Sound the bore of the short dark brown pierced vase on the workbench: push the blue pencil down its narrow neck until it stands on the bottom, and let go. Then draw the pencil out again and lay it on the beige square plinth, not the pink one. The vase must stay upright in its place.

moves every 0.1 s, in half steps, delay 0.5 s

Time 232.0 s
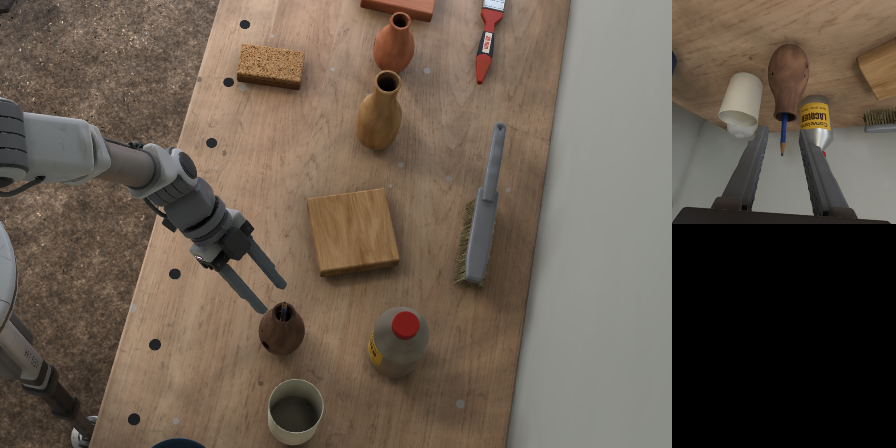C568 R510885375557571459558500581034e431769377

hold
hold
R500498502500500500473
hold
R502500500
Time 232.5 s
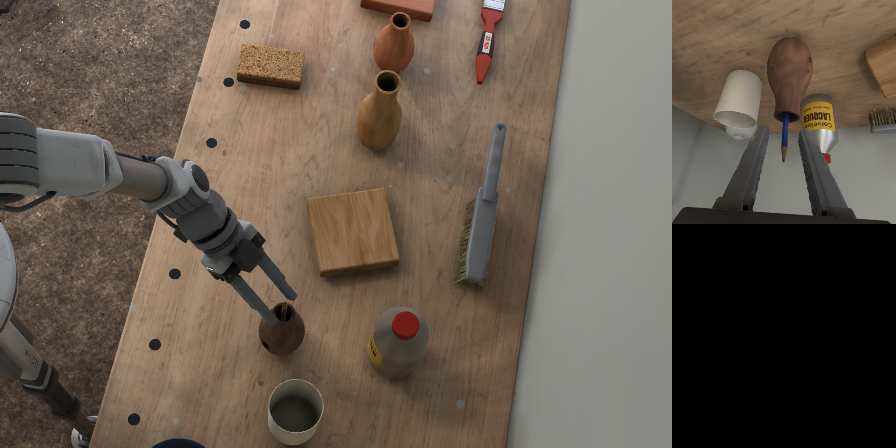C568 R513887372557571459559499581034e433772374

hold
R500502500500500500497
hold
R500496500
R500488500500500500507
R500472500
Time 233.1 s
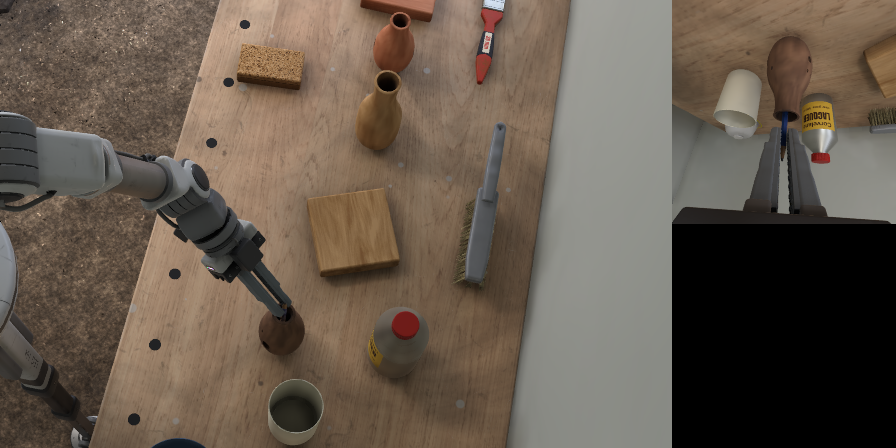C568 R513887372557571459559500581007e433772375

R500460502
R500444502
R500432502
R500422502
R500420502
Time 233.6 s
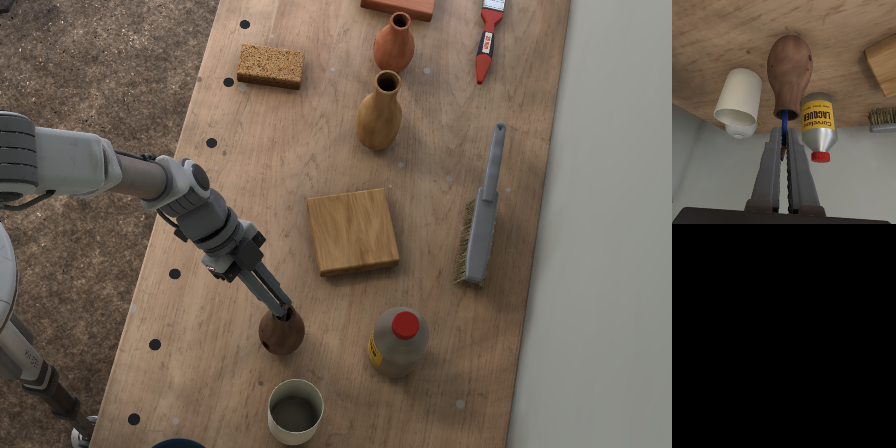C568 R514886372557571459559500581006e433771375

R500418500
R500416500
R512434514505506495500
R532466536517516489500
R542498550528528482500
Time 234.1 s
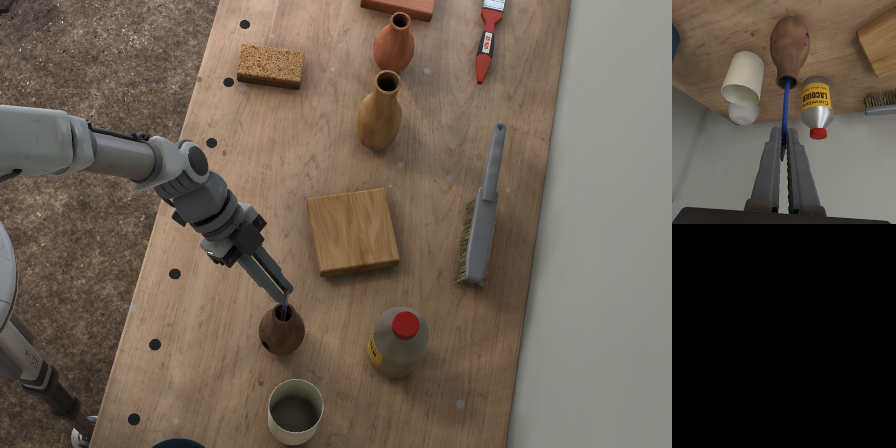C568 R514871373557571459559499581006e422764377

R538520549537538474500
R529532544544542471500
R527536542546542471500
R522538541546542471500
R520538541548544472500
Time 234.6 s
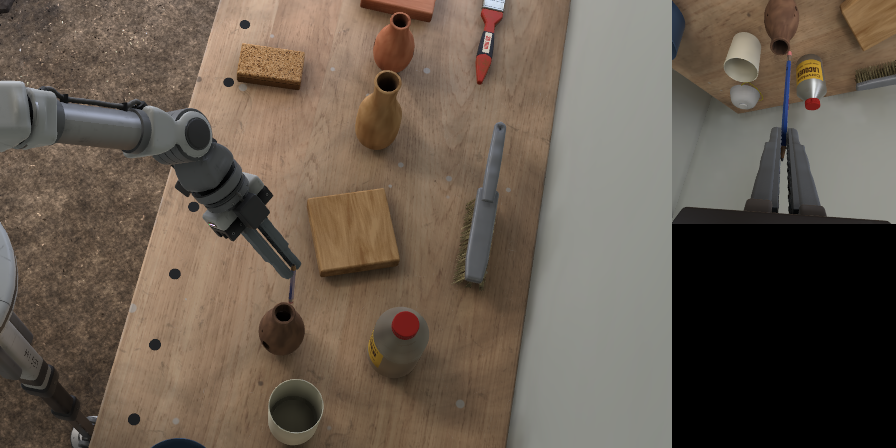C568 R515853375558571460561496579006e414759379

R518538540549544474500e533520503
R518540538549544474500
R516540536549544474500
R512540539551544476500
R510542537551544478500
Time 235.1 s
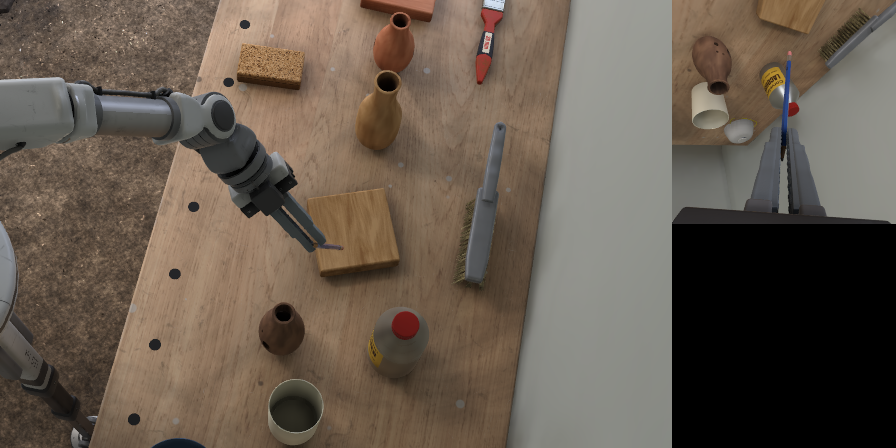C568 R524861388561571465578453540006e423764381

R509544535551542478500
R507544533551542478500
R503544534552544480500
R503544534552544482500
R503546532552544484500
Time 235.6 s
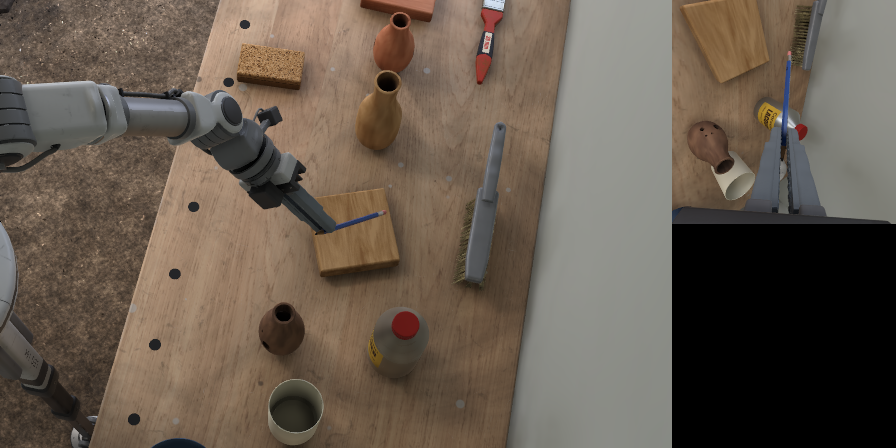C568 R528871398564571472570430483006e432770383

R500546528552544484500
R498546527554544486500e532536481
R496548527554544486500e533540477
R494548525551542488500
R492552526547538489500
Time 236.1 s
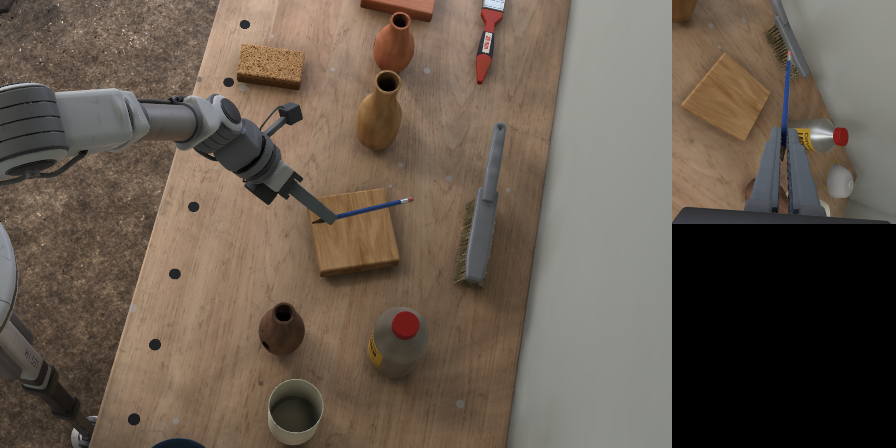C568 R530881406567571478544438435006e439776385

R492558526539532492500
R493560521529522494500
R494556517516512498500
R494546511
R497536507
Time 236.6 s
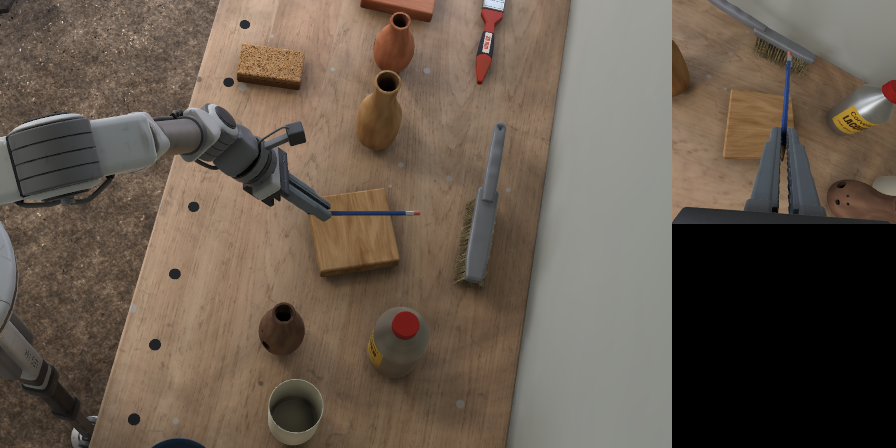C568 R529895414569571486502478402006e448786381

R498524502
R500512500
hold
hold
hold
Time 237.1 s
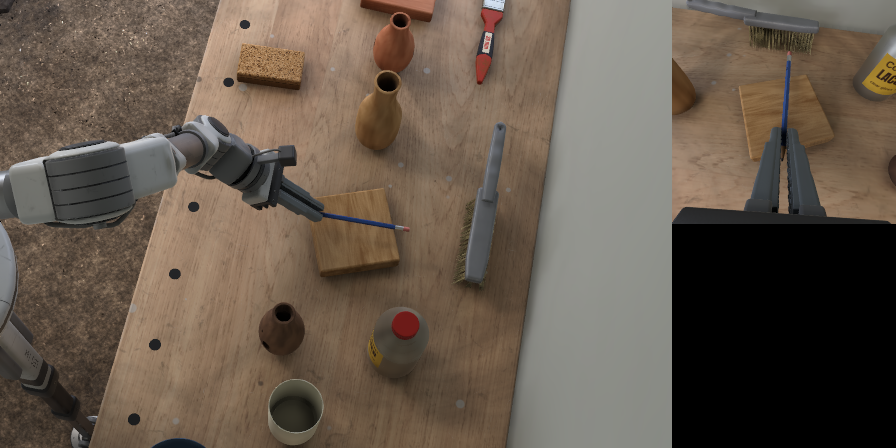C568 R528909419570571489484500401006e455798380

R500508498500500502500
R502518498501500504500
R502520498
R500516498
hold
hold
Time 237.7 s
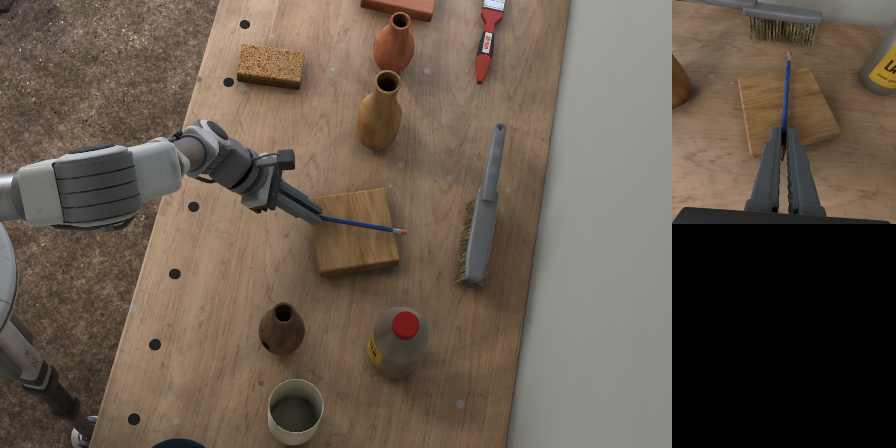C568 R527912420570571489484500401006e457801380

R500500500
hold
R500500500500500500540
hold
hold
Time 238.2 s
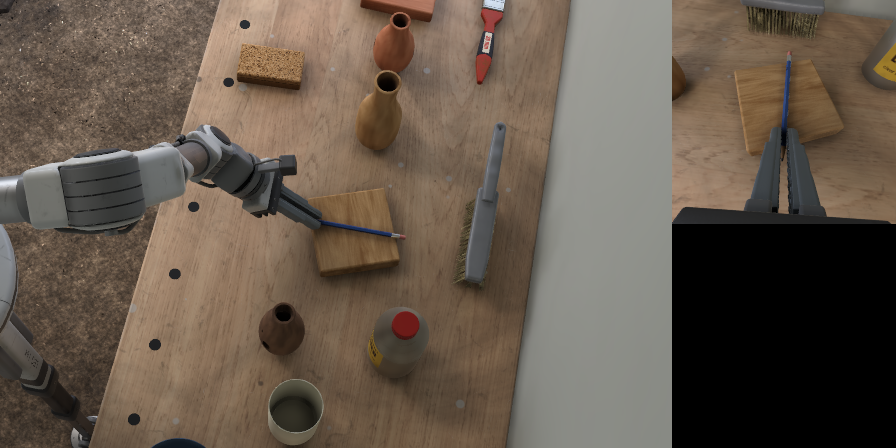C568 R527916419569572489484500401006e458803380

hold
hold
hold
R500498500
R498486500
R494472501
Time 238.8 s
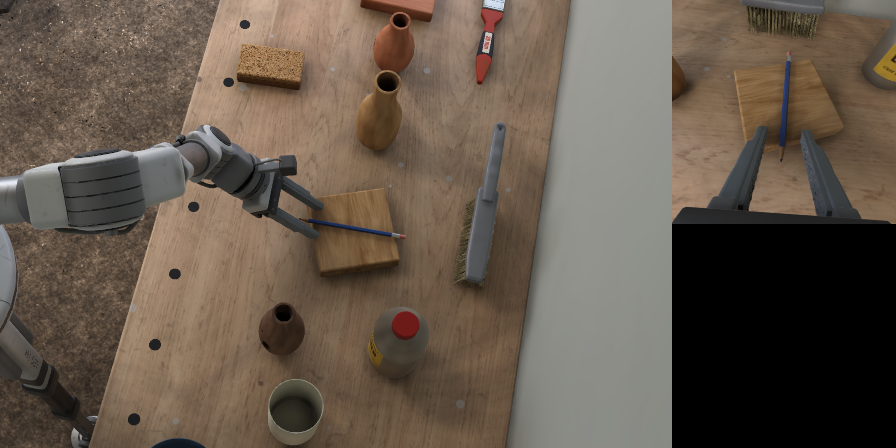C568 R527916419569572489484500401045e458803380

R486458502
R480448503
R475436506
R467428507
R458428506
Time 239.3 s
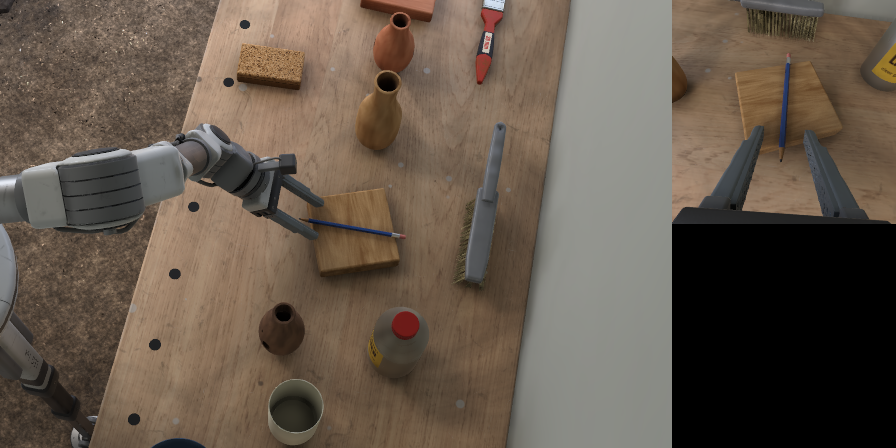C568 R527914419569572489484500401046e457802380

R456434507
R462446506
R469456507
R480476503
R492492501
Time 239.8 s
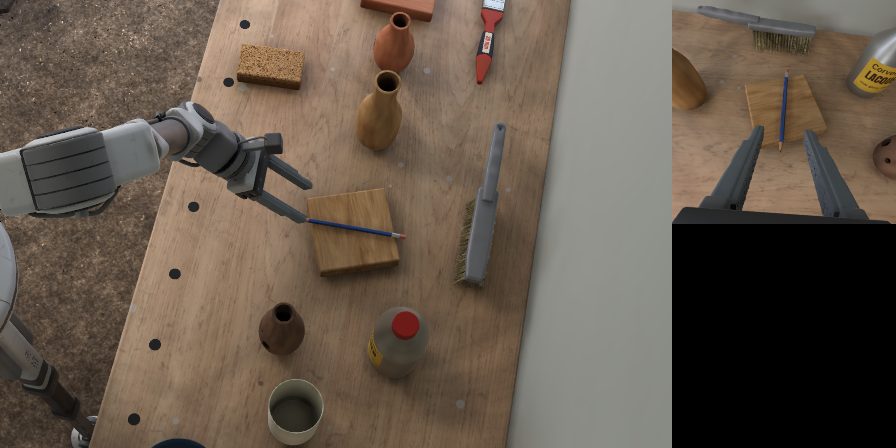C568 R521898420569572489484500401046e450789380

hold
hold
hold
hold
hold
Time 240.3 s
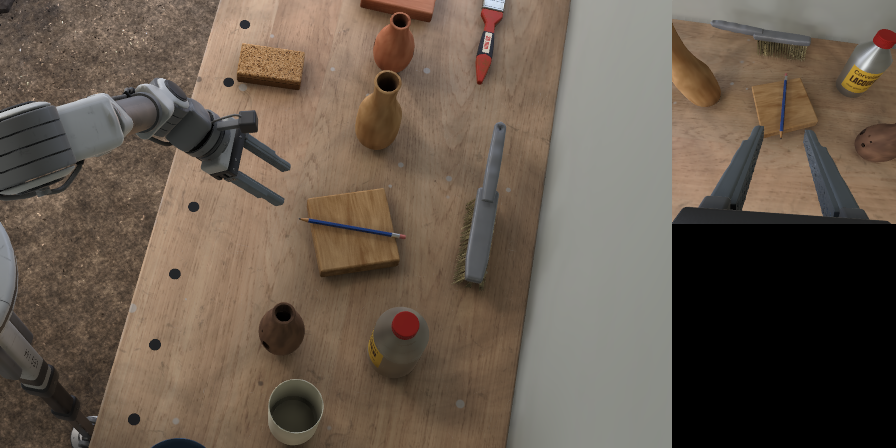C568 R513887422569572489485500401046e440777380

hold
hold
hold
hold
hold
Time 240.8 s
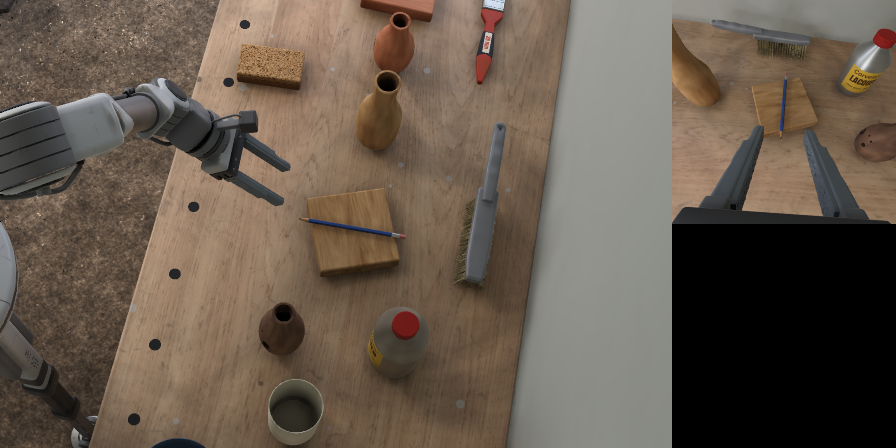C568 R513888422569572489484500401046e440777380

hold
hold
hold
hold
hold
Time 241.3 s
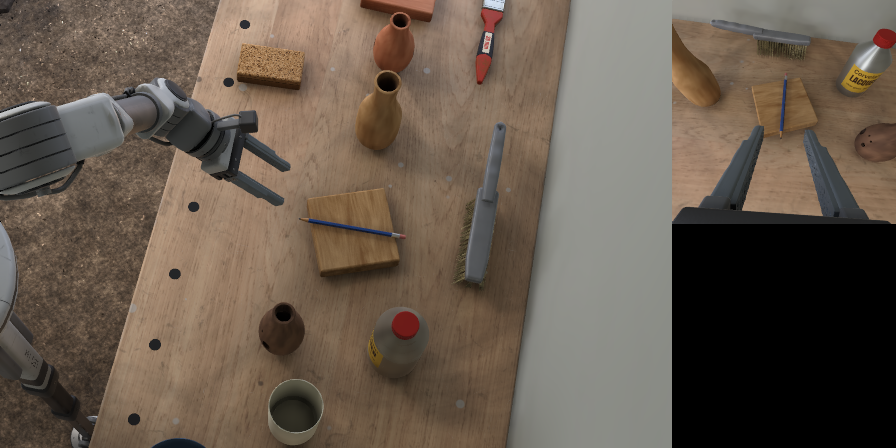C568 R513888422569572489484500401046e440777380

done
